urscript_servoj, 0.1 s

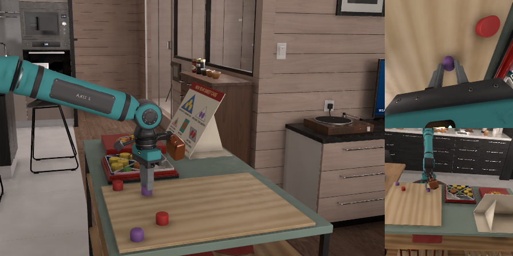R joints -17 4 105 0 70 -10, 659 178 43, 0 0 -100, -45 90 0, 27. Camera 666 -1063 512, 10 97 -23, 99 -10 1
servoj([-0.2895, 0.0729, 1.8379, -0.0030, 1.2245, -0.1717])
rq_move(193)

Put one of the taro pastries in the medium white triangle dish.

servoj([-0.3085, 0.0706, 1.7776, -0.0035, 1.2875, -0.1528])
rq_move(198)
